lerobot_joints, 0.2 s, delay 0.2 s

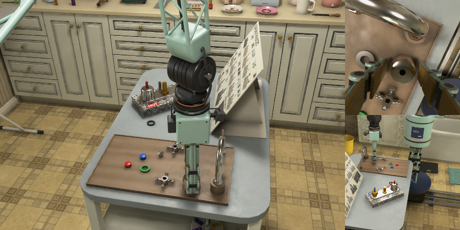R joints 31 50 121 0 9 45, 585 -329 50, 0 0 -100, -97 -26 0, 65. Torso joints 290. Base. Camera -140 -466 765, 80 21 -56, 23 -97 -3
{"j1.pos": 30.6, "j2.pos": 49.5, "j3.pos": 121.2, "j4.pos": -0.2, "j5.pos": 9.0, "j6.pos": 44.7, "grip.pos": 37, "t1.pos": 289.9, "forward.pos": 0.0, "left.pos": 0.0, "turn_left.pos": 0.0}

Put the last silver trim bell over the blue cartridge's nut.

{"j1.pos": 30.7, "j2.pos": 49.5, "j3.pos": 121.2, "j4.pos": -0.1, "j5.pos": 9.0, "j6.pos": 44.6, "grip.pos": 10, "t1.pos": 289.9, "forward.pos": 0.1, "left.pos": 0.0, "turn_left.pos": 0.0}
